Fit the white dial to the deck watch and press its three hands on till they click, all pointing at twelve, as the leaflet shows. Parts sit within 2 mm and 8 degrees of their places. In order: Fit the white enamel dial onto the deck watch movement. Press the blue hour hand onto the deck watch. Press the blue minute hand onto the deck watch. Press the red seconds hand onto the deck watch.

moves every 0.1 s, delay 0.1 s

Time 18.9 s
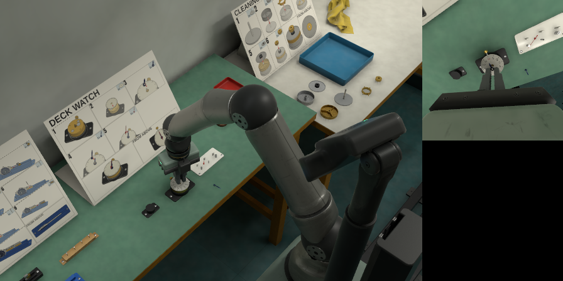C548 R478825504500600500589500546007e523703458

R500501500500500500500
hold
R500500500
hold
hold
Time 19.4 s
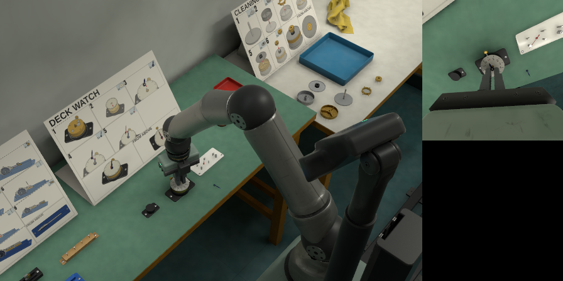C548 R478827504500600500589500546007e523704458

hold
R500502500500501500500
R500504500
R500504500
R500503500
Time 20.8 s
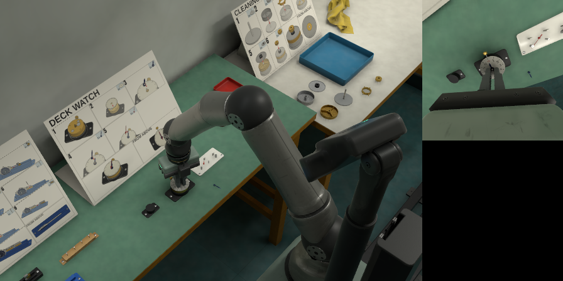C548 R478829504499600500589500545007e521705459

hold
R500509500
R500508500
R500505500
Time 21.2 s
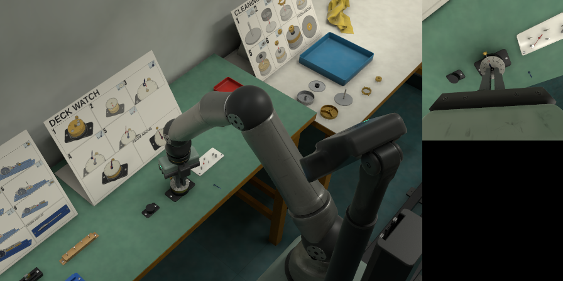C548 R478830504499600501589500545007e521705459

R500502500
R500500500
R500499500
R500498500
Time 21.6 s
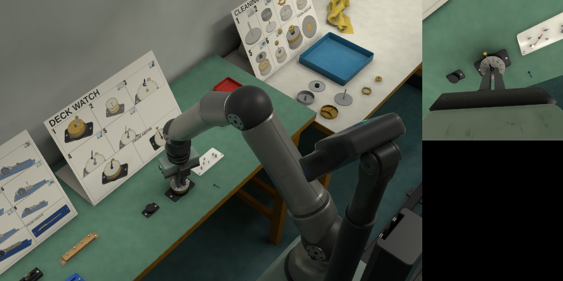C548 R478830504500600500589500545007e521705459

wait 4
R500500500
hold
hold
hold
R500500500500500500510
R500500500500500500504
R500497500
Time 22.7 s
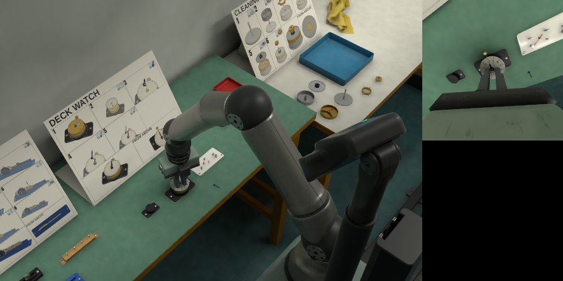C548 R478830504500600500589500545016e521705459

R500491500500501500500
R501488500500508500500
R501490500500525500500
R501493500500540500500
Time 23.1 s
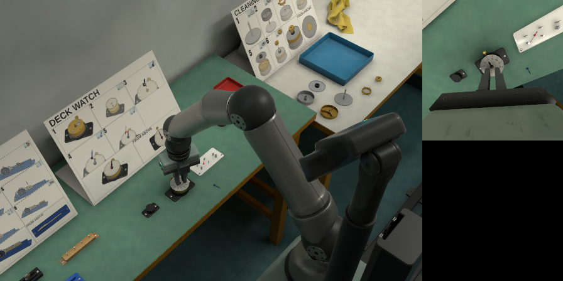C548 R478826504500600500594500535011e523703458

R502495500500546500500
R506496501500547500500
R514497502500546500500
R520498502500546500500
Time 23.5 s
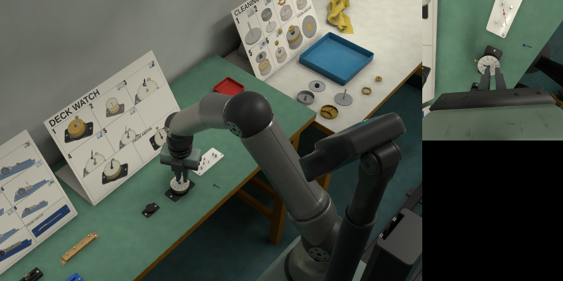C548 R480824504500600500594500466011e521703452

R522499503500547500500
R522500503500547500500
R523500503500546500500
R524500503500546500500
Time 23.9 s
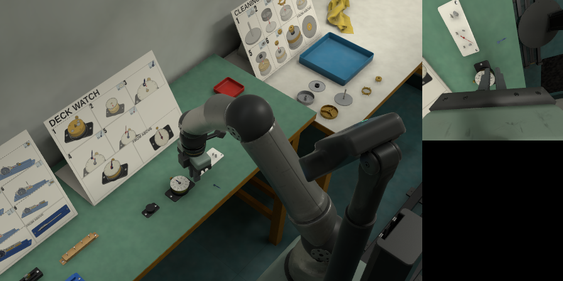C548 R490823505500600500548500412011e521701449

R525500503500547500500
R525501503500546500500
R525501503500543500500
R521502503500537500500
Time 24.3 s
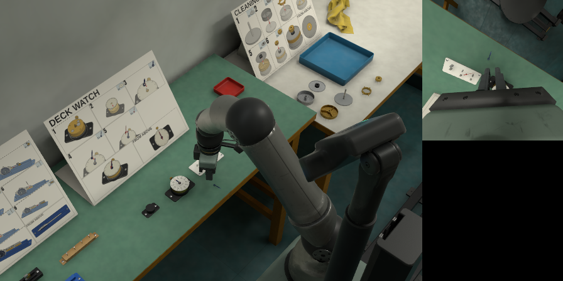C548 R502823507500600500478500402011e521701446

R512504501500528500500
R504506500500517500500
R501507500500507499500
R501507500
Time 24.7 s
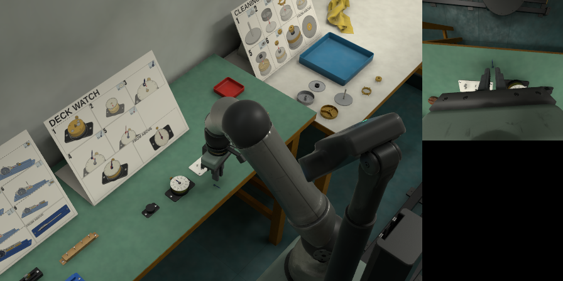C548 R506825507500600500444500417011e519702445

R500504500500500500500
hold
hold
hold
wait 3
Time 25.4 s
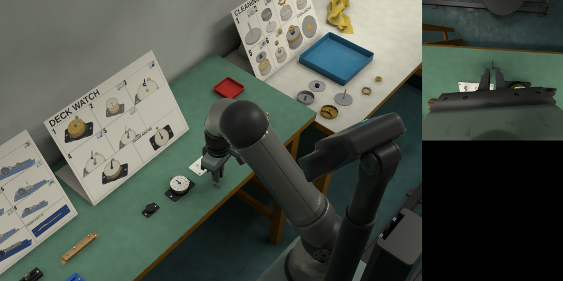C548 R506827507500600500444500417011e518703446

R498503501
R496506503
R493512505500499500500
R492516506
R493515504
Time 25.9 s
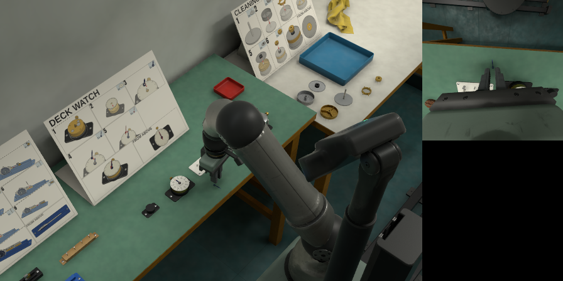C548 R505830508500600500445500417011e515705448

R496513502
R499510501
R500507501
R500504500
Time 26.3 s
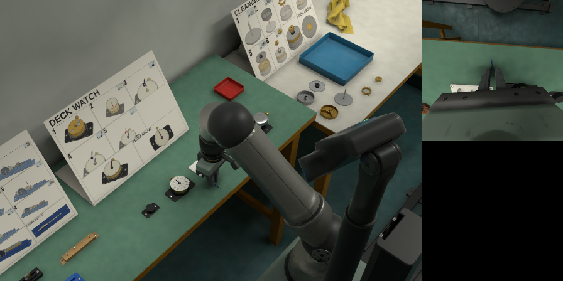C548 R502836510500600500445500417011e511709451

R500503500
R500503500
hold
hold
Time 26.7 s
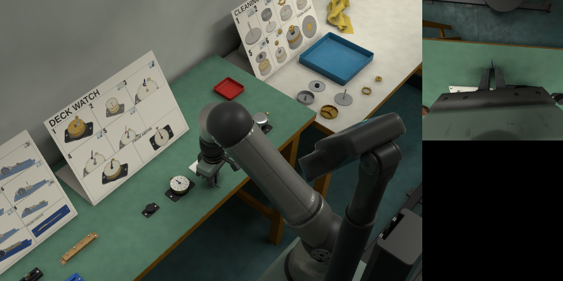C548 R502837510500600500445500417011e511709452

R500500500
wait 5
R500500500500505500500
R500500500500510500500
R500500500500507500500
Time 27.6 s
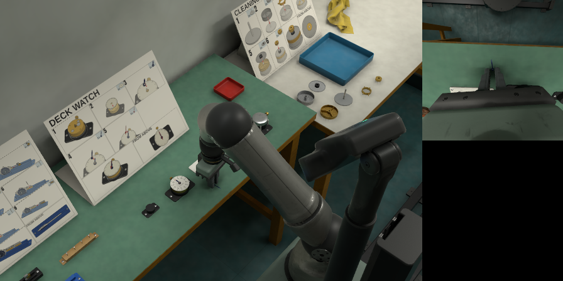C548 R503837510500600500440500420011e511710452

R500500500
hold
hold
R500500500500500500497
hold
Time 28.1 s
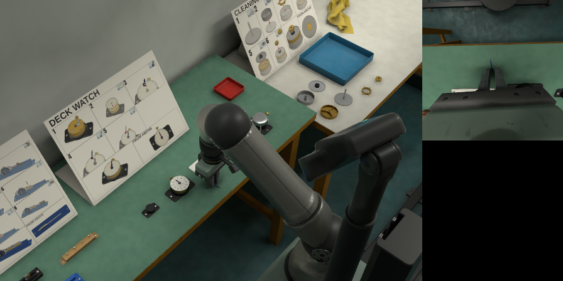C548 R502838510500600500437500422011e510710451

hold
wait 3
R500501500
hold
hold
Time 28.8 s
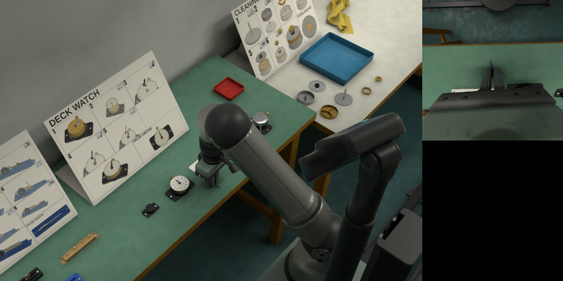C548 R502838510500600500437500422006e510710451

R500500500
R500494500
R500487500500497500500
R499482499500484500500
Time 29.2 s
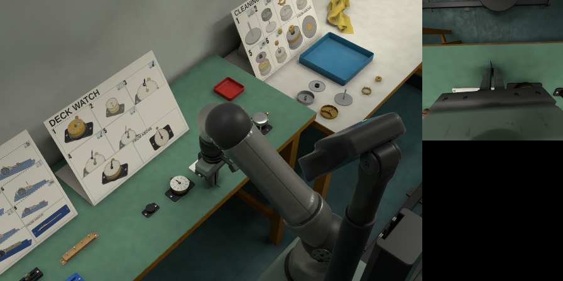C548 R502836510500600500438500422006e510710451

R498481499500469500495
R497484500500459500500
R496488500500454500500
R495490499500452500500
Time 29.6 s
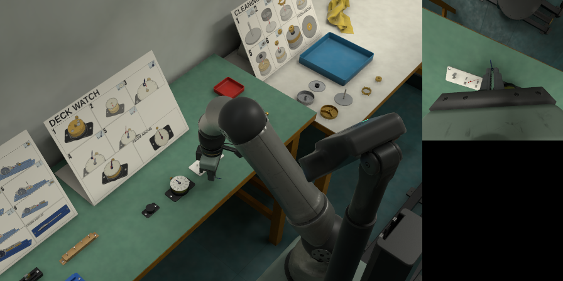C548 R501828510500600500484500401005e517704450

R495492498500452500500
R492493498499453500500
R488493498499453500500
R485494497500452500500
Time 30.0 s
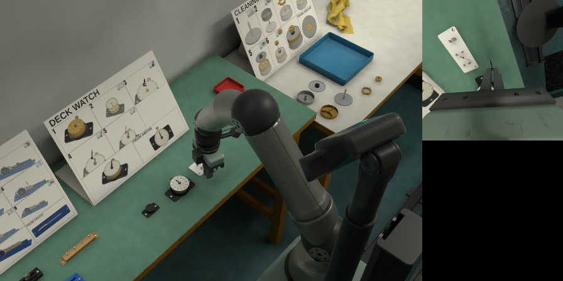C548 R498825509500600500555500416005e524701452

R484496496501452500500
R482499495500452500500
R480500495500452500500
R478500495500453500500
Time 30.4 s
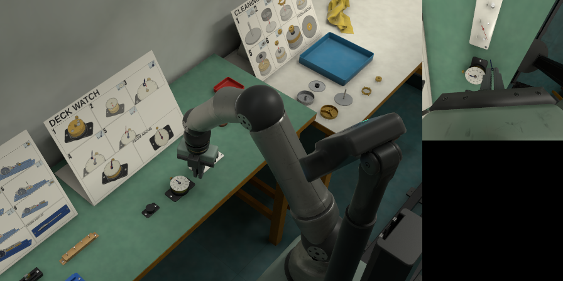C548 R491823507500600500597500476005e527700454

R477500495500453500500
R478501495500454500500
R480502495500458500500
R487504497500469500500
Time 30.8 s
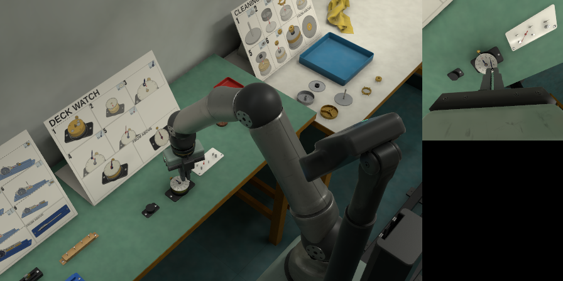C548 R481823505500600500589500546005e526701458

R495506499500481501500
R499507500500491501500
R500507500
R500505500
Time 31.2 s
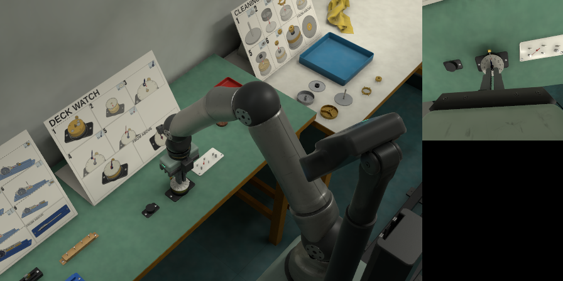C548 R478826504500600500574500567005e525703460

R500502500
R500500500500500500500
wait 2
R500502500
R500504500500501500500
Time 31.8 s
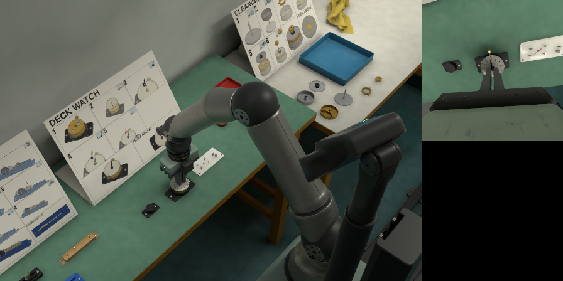C548 R478827504500600500574500567005e525703461

R500504499
R500503499
R500502500
R500503500
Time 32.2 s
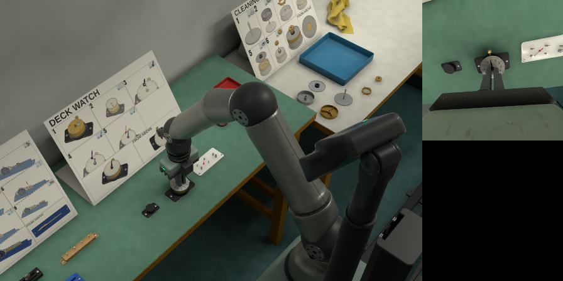C548 R478828504500600500575500567005e524704461

R500503500
R500505500
R500507500
R500508500
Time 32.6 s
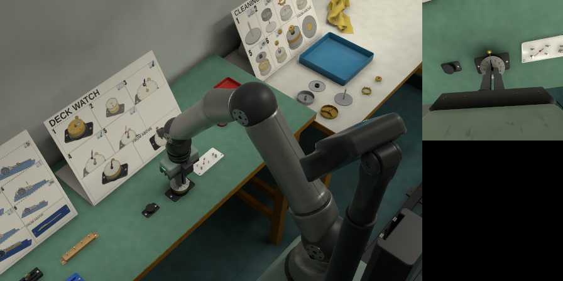C548 R478829504499600501575500567005e524704462

R500508500
R500509500
hold
R500508500
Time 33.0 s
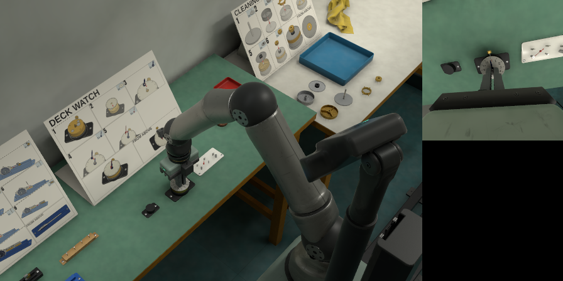C548 R478829504499600501575500567005e524704462

R500505500
R500502500
R500500500
R500499500
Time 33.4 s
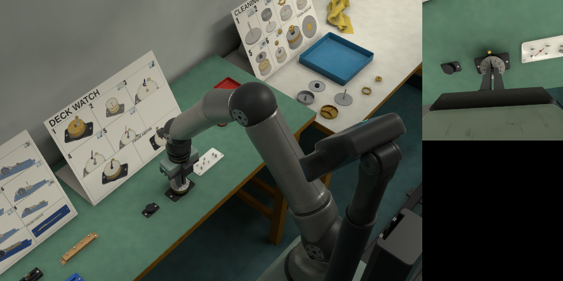C548 R478829504500600500575500567005e524704462

R500498500
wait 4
R500500500
hold
hold
hold
R500500500500500500510
R500500500500500500505
R500498500
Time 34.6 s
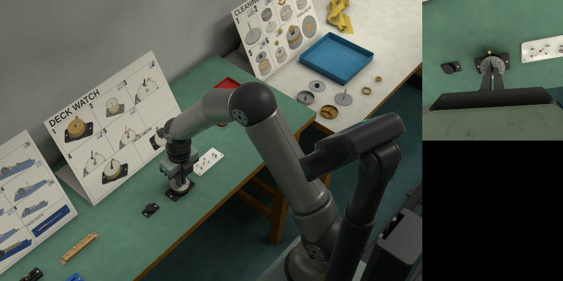C548 R478829504500600500575500567013e524704462

R500492500500498500500
R500488500500490500500
R501490501500473500500
R502493503500459499500
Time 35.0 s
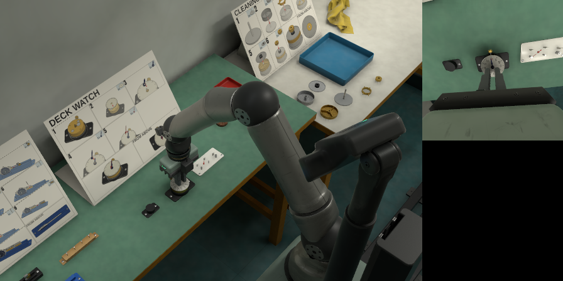C548 R478826504500600500570500572010e526703461

R504495505500455499500
R507496509500454500500
R511497516500453500500
R515499520500453500500
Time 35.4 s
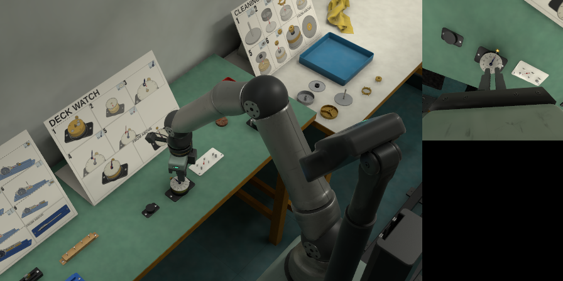C548 R480823506500600500510500599010e531702465

R516500521499453500500
R516500522500453500500
R517501523500453500500
R518501523500453500500
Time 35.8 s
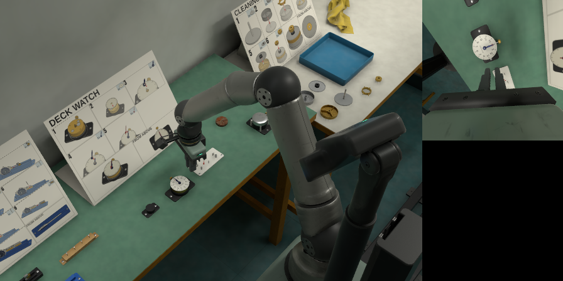C548 R487823516500600500441500581010e539703474

R517501524500457500500
R515502520500463500500
R508504511500472500500
R503506504500483501500
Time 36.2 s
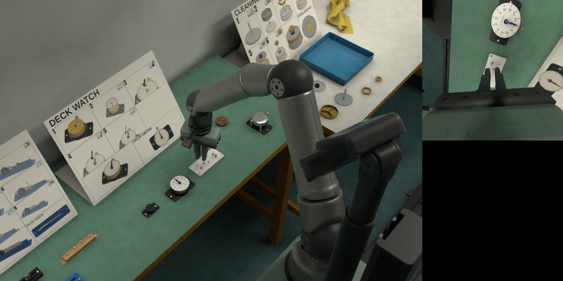C548 R494824526500600500404500528010e547706482

R501507501500493500500
R500506500500498500500
R499504499
hold
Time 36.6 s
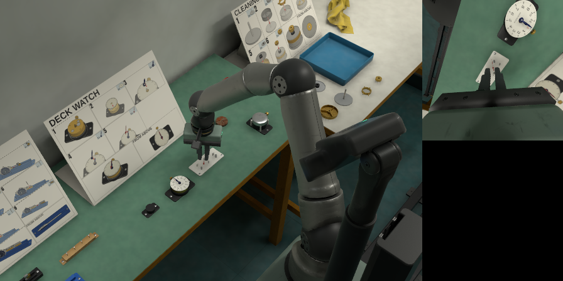C548 R495826527500600500401500512010e548708485

R500500500
hold
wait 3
R500502502500499500500
R501505503500498500500
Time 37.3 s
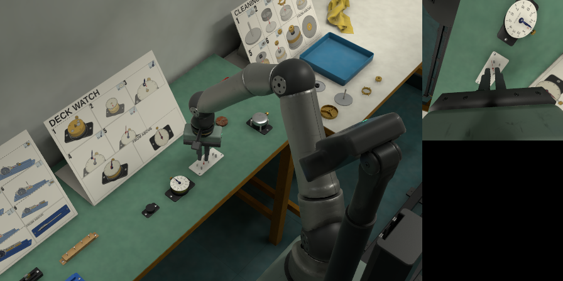C548 R495827527500600500401500512010e548708485

R501510502
R500514501
R499514501
R500512500
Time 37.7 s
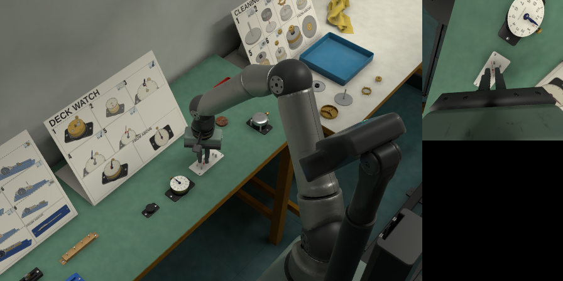C548 R495832528500600500401500510010e547710487

R501509500
R500507500
R500505500
R500504500
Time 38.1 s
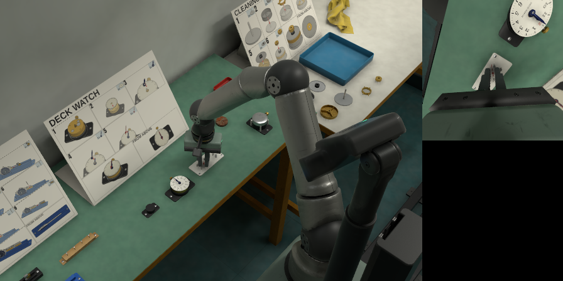C548 R495835528500600500401500510010e546712489

hold
R500501500
R500501500
hold
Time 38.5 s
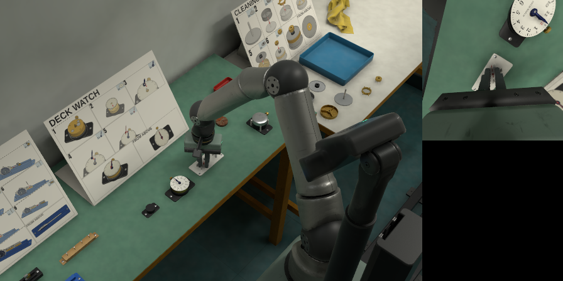C548 R495836528500600500401500510010e545713490

hold
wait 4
R500500500500498500500
R500500500500496500500
hold
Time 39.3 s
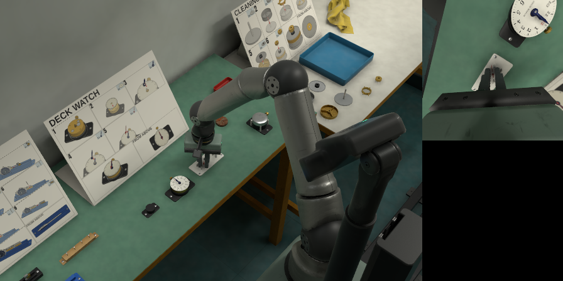C548 R495837528500600500400500509010e545713490

hold
hold
R500500500500500500497
hold
hold
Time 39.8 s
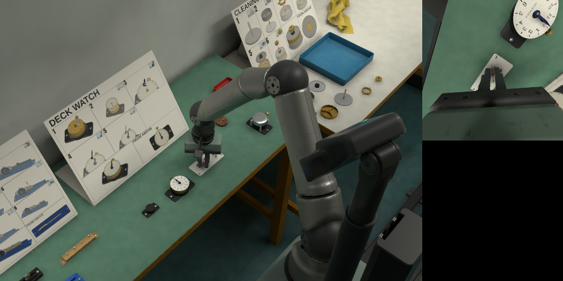C548 R495837528500600500400500507004e546713490

hold
hold
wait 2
R500501500
hold
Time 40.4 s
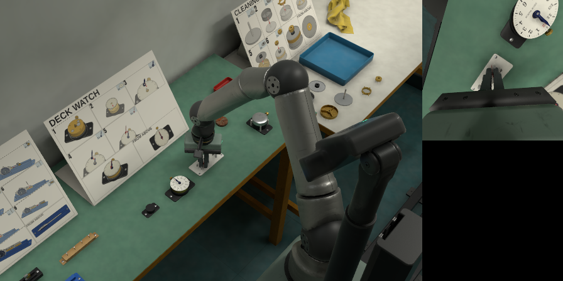C548 R495837528500600500400500507004e546713490

R500499500
R500494500
R500487500
R500478500500501500500
